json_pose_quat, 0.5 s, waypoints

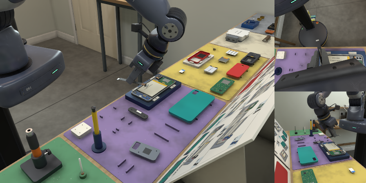R 445 133 72, -54 3 -84, 6 100 0, 12. Base. Camera 713 -456 449, -33 77 -55, 92 38 -1
{"arm": {"position": [0.445, 0.133, 0.072], "rotation": [0.280, -0.029, -0.960, -0.006], "gripper": 0.012}, "base": [0.000, 0.000, 0.000]}

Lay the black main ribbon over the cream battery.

{"arm": {"position": [0.486, 0.166, 0.060], "rotation": [0.260, 0.373, -0.884, 0.111], "gripper": 0.009}}
